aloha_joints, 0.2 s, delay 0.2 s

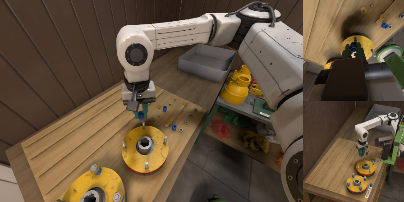R joints 68 98 -89 120 -83 87 -84, 683 -50 986, 0 0 -100, -68 -73 0, 20. Torso joints 375. Base. Camera 493 130 1300, 44 -56 -70, -79 -62 0
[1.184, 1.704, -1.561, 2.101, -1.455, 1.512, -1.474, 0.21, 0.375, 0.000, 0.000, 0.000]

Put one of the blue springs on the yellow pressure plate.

[0.944, 1.729, -1.560, 2.115, -1.432, 1.495, -1.222, 0.00, 0.375, 0.000, 0.000, 0.000]
